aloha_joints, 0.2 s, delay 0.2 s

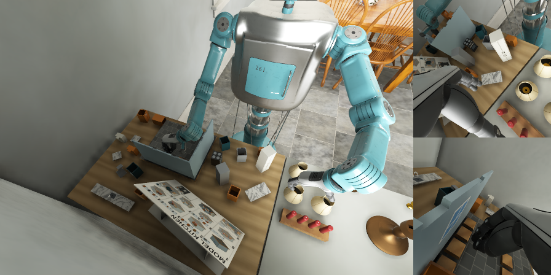R joints 34 12 -21 73 -26 -100 104, 538 -353 108, 20 -14 -97, -3 -99 13, 0, tips 15 44 124, 24 52 125, 6 54 125. L joints 76 26 -50 54 74 -101 -79, 564 270 272, 6 34 -94, 16 92 35, 96, tips 15 12 123, 21 -106 124, 4 -106 125. Torso joints 390. Base. Camera 879 60 917, -50 -27 -82, -40 91 -6
[1.319, 0.462, -0.871, 0.943, 1.292, -1.771, -1.374, 1.00, 0.015, 0.012, 0.123, 0.021, -0.106, 0.124, 0.004, -0.106, 0.125, 0.596, 0.210, -0.375, 1.281, -0.451, -1.741, 1.818, 0.00, 0.015, 0.044, 0.124, 0.024, 0.052, 0.125, 0.006, 0.054, 0.125, 0.390, 0.000, 0.000, 0.000]

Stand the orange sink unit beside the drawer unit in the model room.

[1.320, 0.462, -0.871, 0.941, 1.292, -1.770, -1.375, 1.00, 0.015, 0.012, 0.123, 0.021, -0.106, 0.124, 0.004, -0.106, 0.125, 0.604, 0.199, -0.374, 1.237, -0.457, -1.728, 1.853, 0.00, 0.015, 0.046, 0.123, 0.024, 0.051, 0.124, 0.006, 0.053, 0.124, 0.391, 0.000, 0.000, 0.000]
